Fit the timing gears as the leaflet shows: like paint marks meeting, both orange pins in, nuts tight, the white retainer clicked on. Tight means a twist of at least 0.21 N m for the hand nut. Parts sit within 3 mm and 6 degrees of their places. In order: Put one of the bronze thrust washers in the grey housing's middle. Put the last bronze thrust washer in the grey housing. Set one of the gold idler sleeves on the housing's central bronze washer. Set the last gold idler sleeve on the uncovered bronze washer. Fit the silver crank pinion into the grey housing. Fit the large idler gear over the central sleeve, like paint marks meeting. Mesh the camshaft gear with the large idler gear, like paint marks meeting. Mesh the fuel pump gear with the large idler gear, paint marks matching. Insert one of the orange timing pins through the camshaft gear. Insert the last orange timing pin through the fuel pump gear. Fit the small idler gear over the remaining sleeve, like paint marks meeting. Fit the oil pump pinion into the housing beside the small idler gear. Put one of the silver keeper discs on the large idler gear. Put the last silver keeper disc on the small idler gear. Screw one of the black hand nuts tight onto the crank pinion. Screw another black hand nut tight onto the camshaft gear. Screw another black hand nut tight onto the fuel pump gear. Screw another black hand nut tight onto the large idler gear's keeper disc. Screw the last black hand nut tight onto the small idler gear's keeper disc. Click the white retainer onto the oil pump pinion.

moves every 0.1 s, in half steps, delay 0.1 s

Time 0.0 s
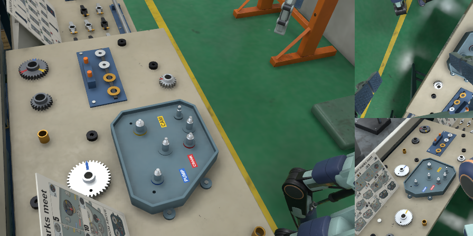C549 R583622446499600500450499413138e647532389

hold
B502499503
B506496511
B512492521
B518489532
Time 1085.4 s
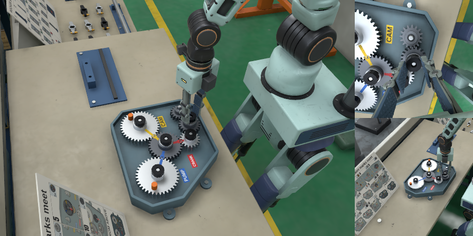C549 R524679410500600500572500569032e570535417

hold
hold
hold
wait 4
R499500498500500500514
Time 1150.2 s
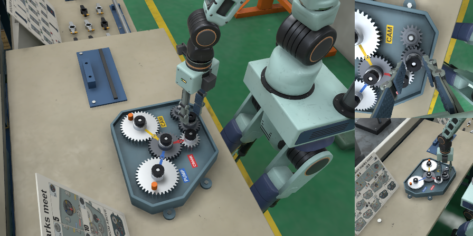C549 R524679410500600500572500570040e570535416

hold
hold
hold
R500500500500500500478
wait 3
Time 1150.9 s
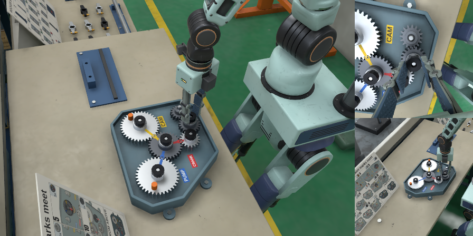C549 R524679410500600500572500570032e570535416

hold
hold
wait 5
R500500500500500500515
R500500500500500500509
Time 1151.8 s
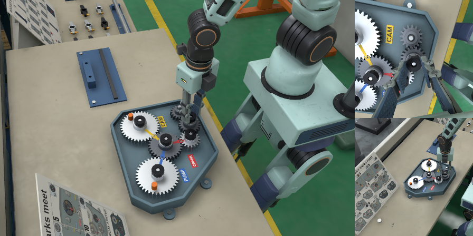C549 R524679410500600500572500570031e570535416

hold
hold
hold
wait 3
R500500500500500500478
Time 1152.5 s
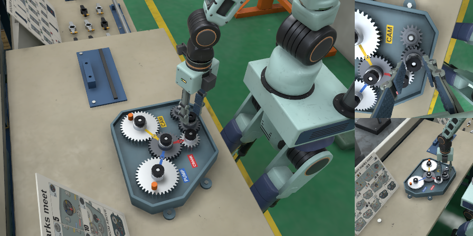C549 R524679410500600500572500570041e570535416

hold
hold
hold
hold
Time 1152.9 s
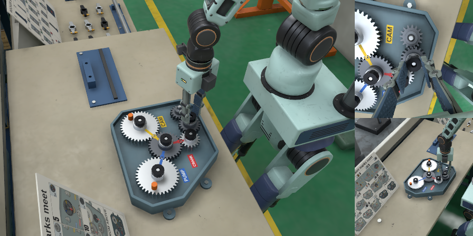C549 R524679410500600500572500570032e570535416

hold
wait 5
R500500500500500500515
R500500500500500500509
hold
